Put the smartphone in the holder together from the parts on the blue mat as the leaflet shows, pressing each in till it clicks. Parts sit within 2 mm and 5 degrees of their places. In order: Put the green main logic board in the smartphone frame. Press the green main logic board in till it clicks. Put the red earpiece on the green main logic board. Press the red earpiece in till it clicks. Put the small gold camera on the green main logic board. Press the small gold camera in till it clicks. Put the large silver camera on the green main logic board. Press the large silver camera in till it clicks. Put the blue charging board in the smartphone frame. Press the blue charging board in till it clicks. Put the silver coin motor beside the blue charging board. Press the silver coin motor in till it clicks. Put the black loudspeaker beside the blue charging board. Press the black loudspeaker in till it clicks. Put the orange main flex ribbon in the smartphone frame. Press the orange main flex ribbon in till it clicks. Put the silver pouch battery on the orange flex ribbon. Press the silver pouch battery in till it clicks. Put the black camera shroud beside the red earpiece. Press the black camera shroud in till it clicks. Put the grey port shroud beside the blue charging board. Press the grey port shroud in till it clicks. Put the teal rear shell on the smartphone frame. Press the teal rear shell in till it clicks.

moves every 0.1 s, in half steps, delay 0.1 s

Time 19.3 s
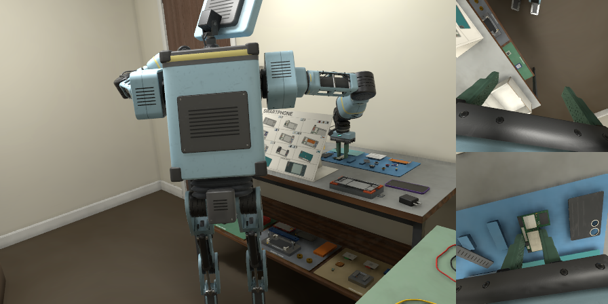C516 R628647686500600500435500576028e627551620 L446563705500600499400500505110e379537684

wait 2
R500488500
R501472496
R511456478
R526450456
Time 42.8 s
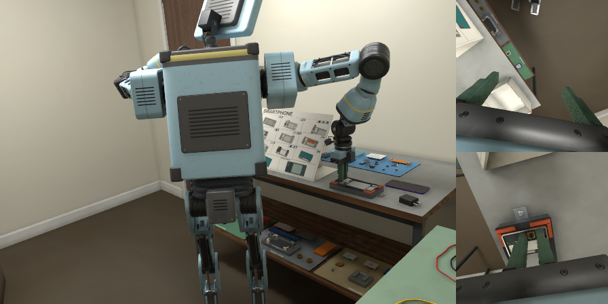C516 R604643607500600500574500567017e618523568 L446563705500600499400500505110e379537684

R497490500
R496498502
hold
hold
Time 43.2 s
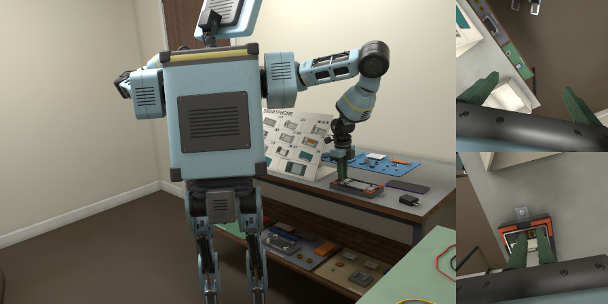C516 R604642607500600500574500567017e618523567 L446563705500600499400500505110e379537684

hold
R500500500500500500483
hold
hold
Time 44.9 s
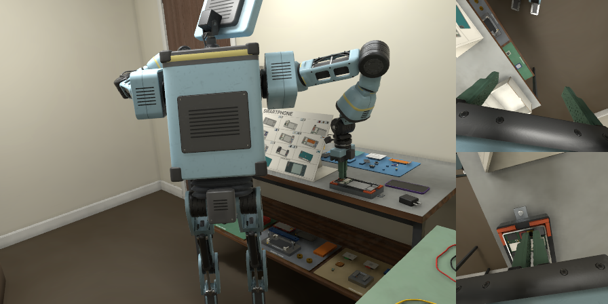C516 R606639608500600500574500567018e617520567 L446563705499600499400500505110e379537684

R579476520500488500500e501466523
R599490527500482500500e509482532
R603496541500478500500e518500537
R598498555501474499500e521514537
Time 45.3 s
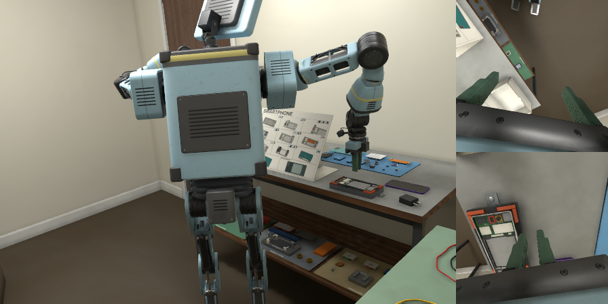C516 R625636614500600500566500575018e619516574 L446563705499600499400500505110e379537684

R587498567501472499500e523530537
R578500578500472500500e525540538
R569498588500472500500
R561500591500472500500
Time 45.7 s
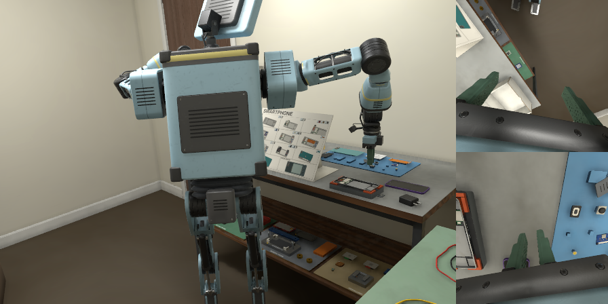C516 R643636630500600500549500587018e625523582 L446562705500600499400500505110e379537684

R557502596501474499500
R554504593501478499500
R547512582499484499500
R538516566499492499500
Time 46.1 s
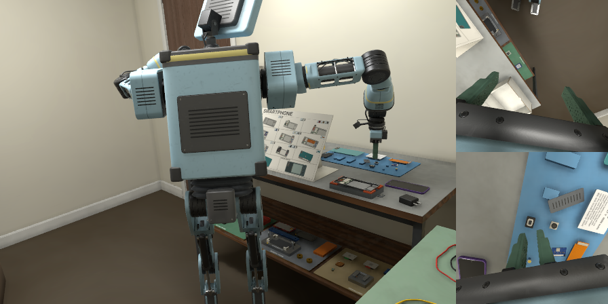C516 R654637650499600500534500594018e629534596 L446563705500600499400500505110e379537684

R522518541
R511514518501498499500
R503508503
hold
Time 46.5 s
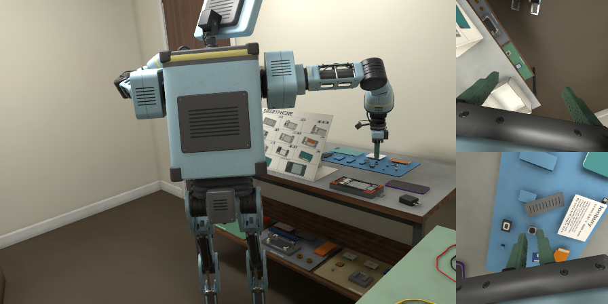C516 R658640655500600500532500595018e629539601 L446563705500600499400500505110e379537684

R500502500
hold
R500502500
R500512500
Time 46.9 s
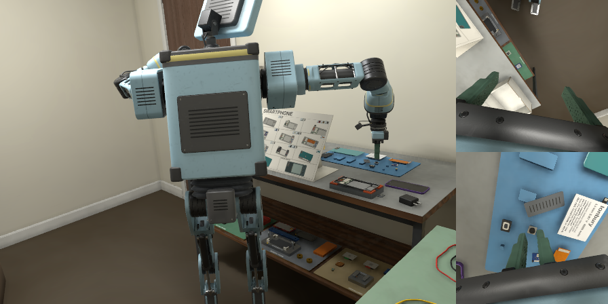C516 R658640655500600500532500595018e629539601 L446563705500600499400500505110e379537684

R500522500
R501524501
R501520501
R500514500
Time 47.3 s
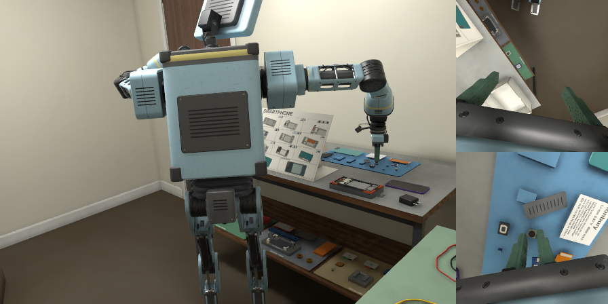C516 R658645656500600500532500595018e629541604 L446563705500600499400500505110e379537684

R499508499
R500504500
R500504500
hold
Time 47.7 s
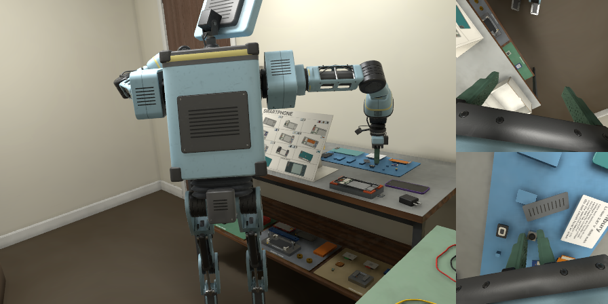C516 R658646656500600500532500595018e629541604 L446563705500600499400500505110e379537684

hold
R501500499500500500490
hold
hold
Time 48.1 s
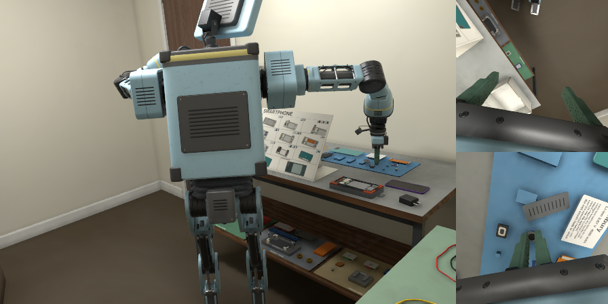C516 R658646655500600500532500595010e629541604 L446563705500600499400500505110e379537684

hold
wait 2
R499488501
R497474497
R492460479
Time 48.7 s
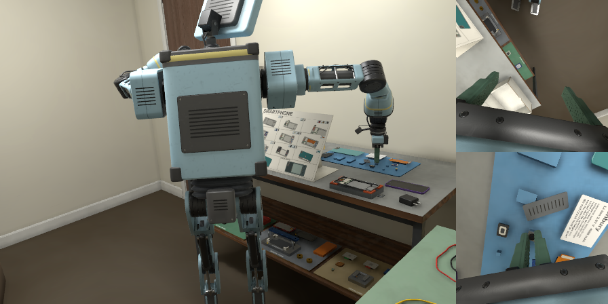C516 R658644655500600500532500595010e629540603 L446563705500600499400500505110e379537684

R485456457
R476466428e489450431
R466480406e484450427
R459492399e480450432
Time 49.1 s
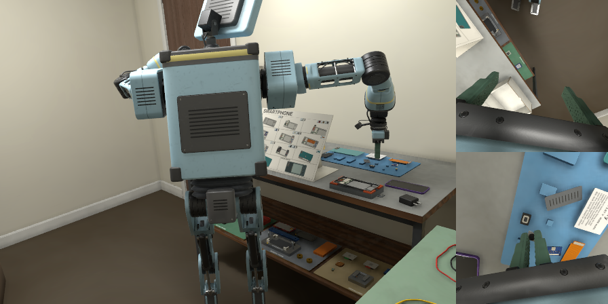C516 R653636641500600500532500595010e627530590 L446563705500600499400500505110e379537684

R454498398e477450439
R443500404e476452449
R431500415500498500500e475454456
R417500431e478460467
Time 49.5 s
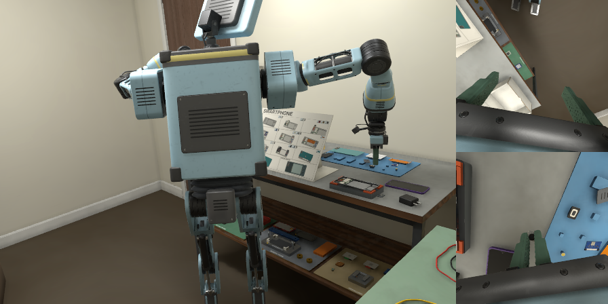C516 R640636621500600500532499595010e622519578 L446563705500600499400500505110e379537684

R406502446e482468478
R396502464499500501500e486478482
R394504475e489494482
R406506486e493508481
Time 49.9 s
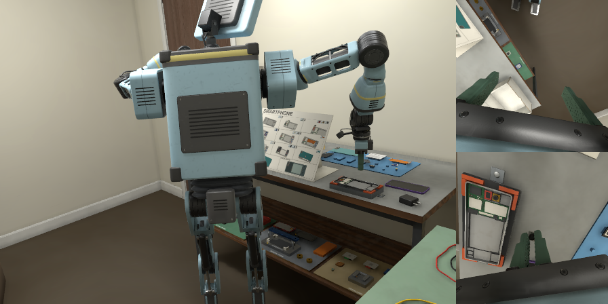C516 R619636612500600500531500595010e619515573 L446563705500600499400500505110e379537684

R424508489e498516485
R452510494e501516490
R476510497499498501500e504514498
R491508498
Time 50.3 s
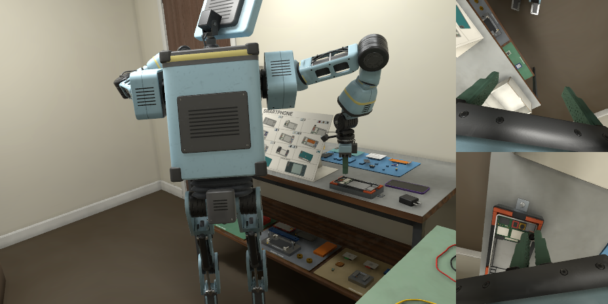C516 R607638610500600500531500595010e619518571 L446563705500600499400500505110e379537684

hold
hold
hold
R499506501500496500500
R499514501500492500500
